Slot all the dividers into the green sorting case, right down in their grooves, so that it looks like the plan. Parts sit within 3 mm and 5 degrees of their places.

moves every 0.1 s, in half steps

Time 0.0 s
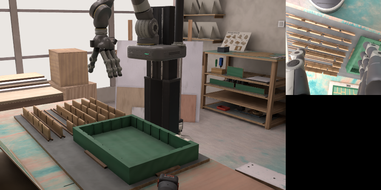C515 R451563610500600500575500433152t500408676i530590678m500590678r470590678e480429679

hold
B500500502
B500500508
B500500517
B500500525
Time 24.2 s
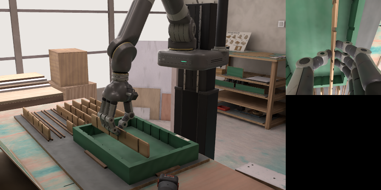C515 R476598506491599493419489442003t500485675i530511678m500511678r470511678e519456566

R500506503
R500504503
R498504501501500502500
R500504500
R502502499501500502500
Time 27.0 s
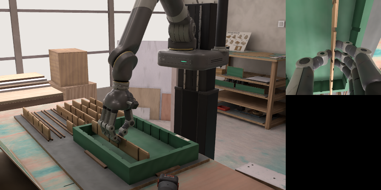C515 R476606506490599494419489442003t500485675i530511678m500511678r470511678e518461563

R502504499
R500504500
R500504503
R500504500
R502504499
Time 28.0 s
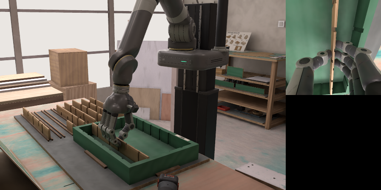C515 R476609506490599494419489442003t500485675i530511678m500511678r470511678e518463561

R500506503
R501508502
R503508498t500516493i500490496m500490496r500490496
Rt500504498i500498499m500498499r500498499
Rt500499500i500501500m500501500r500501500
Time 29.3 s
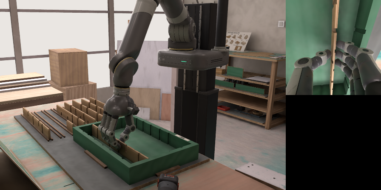C515 R477611506490599494419489442010t500482675i530516678m500516678r470516678e518464561

hold
Rt500498501
R500496500t500497501i500503500m500503500r500503500
R500486500i500502500
R497470502r500502500
R490446507
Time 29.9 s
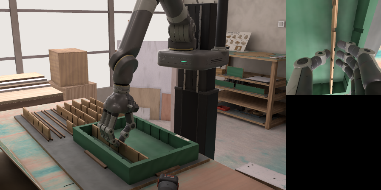C515 R476607506490599494419489442016t500480676i530519678m500519678r470519678e518462562

R478432517t500499500
R452448536
R427472556
R407490569500500497500
R396498574
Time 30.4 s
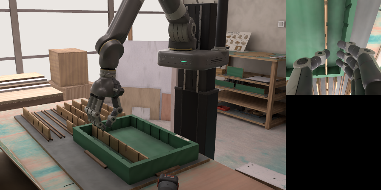C515 R461596517491599494419489442017t500479676i530519678m500519678r470519678e510454572

R392500580502500499500
R392500580502500499500
R391500578
R392500580502500499500
R392500580
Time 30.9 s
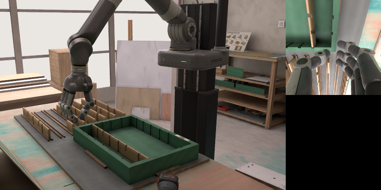C515 R430596539492600495419491442017t500479676i530519678m500519678r470519678e492458584

R392500580
R392500580500500500500
R392500580
R394500578500500500500
R394500578
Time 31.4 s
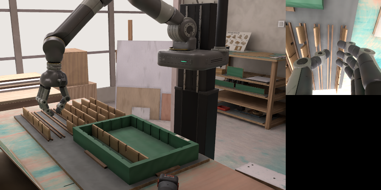C515 R400596560493600495419492442017t500479676i530519678m500519678r470519678e476467597

R394500578500500500500
R400502574
R418508560500502500500
R438512544
R465518524500500500500
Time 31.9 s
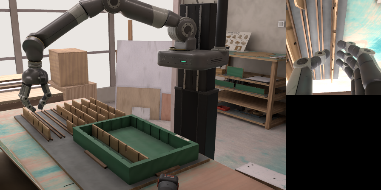C515 R376598578494600496419493442017t500479676i530519678m500519678r470519678e464483607

R486522508
R498522501
R500518500
R500510500
hold
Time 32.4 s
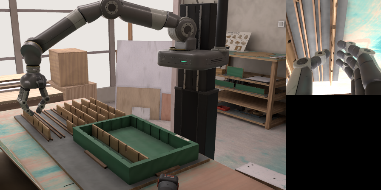C515 R374603579494600496419493442018t500479676i530519678m500519678r470519678e462488607

hold
R502510499
R502520499
R499528498
R499530498t500501500
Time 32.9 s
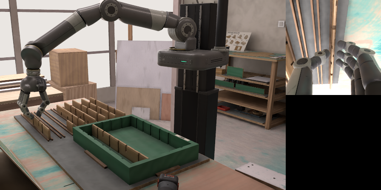C515 R374607578494600496419493442017t500479676i530519678m500519678r470519678e461491607

R500528500t500504498i500498499m500498499r500498499
R500524500t500504500i500497500m500497500r500497500
R500518500t500505500i500496500m500496500r500495500
R500510500i500496501m500496501
Rt500504500i500496500m500496500r500495500
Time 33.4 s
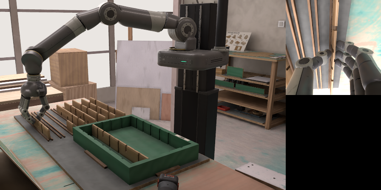C515 R374612578494600496419493442009t500484676i530515678m500515678r470515678e460495607

Rt500505500i500495500m500495500r500495500
Rt500499500i500495500m500494500r500499500
Rt500502499i500499499m500499499r500499499
Rt500512494i500495497m500495497r500494497
R500490500t500523489i500490495m500491495r500488495
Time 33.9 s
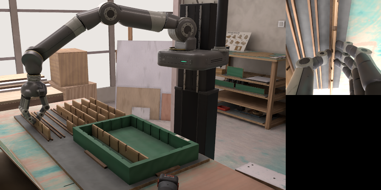C515 R374612578494600496419493442005t500485675i530512678m500513678r470513678e460495607

R500474500t500528485i500486494m500486494r500485494
R500446500t500527486
R502422499
R508410497
R518416491
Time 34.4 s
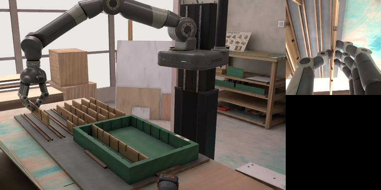C515 R375594578494600495419492442003t500486675i530512677m500512677r470512678e463483607

R545440476
R574464461
R597484449
R608494443
R612500442
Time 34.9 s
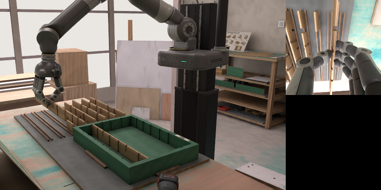C515 R398588566493600495419492442003t500486675i530512678m500512677r470512678e475463602

R612498442
R614498441
R614498441500500500500
R614500441
R612500442
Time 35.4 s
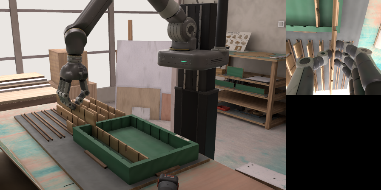C515 R430588550493600495419491442003t500486675i530512678m500512677r470512678e492450594

R612500442
R612498442
R612498442
R614500441
R614500441
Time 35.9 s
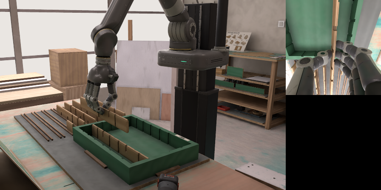C515 R461588535493600495419492442003t500486675i530512678m500512677r470512678e509444585

R612498442
R612498442
R606502444
R590508454500498500500
R571512464
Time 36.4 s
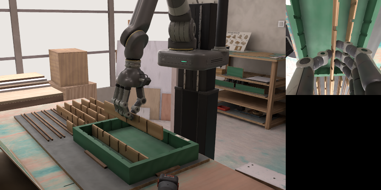C515 R490589521493600495419491442003t500486675i530512678m500512677r470512678e525442577

R540516480
R516522491
R503524498
R500520500
R498512501
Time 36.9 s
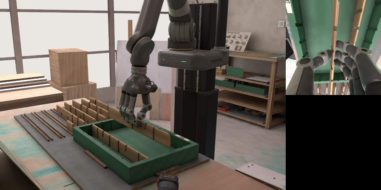C515 R493595519493600495419492441003t500486675i530512678m500512677r470512678e527446573

hold
R500498500
hold
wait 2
R500500500498500501500
R501502502497500502500
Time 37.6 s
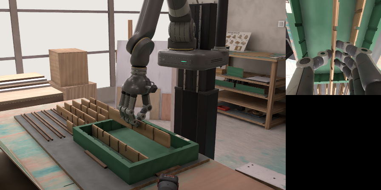C515 R493595519493600495419491441003t500486675i530512678m500512677r470512678e527446573

R501506502497500502500
R500508503
R500510503497500500500
R500510500
R500510500
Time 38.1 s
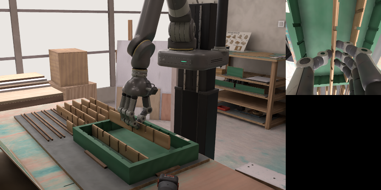C515 R493597519492599492419489442003t500486675i530512678m500512677r470512678e526446572

R500510500
R500508503
R498504504501500502500
R498504501
R502506499503500500500
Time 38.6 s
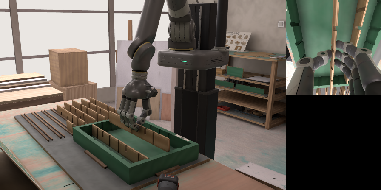C515 R493599519491599493420489442003t500486675i530512678m500512677r470512678e526448571

hold
R502502499501500502500
hold
hold
Rt500525487i500486494
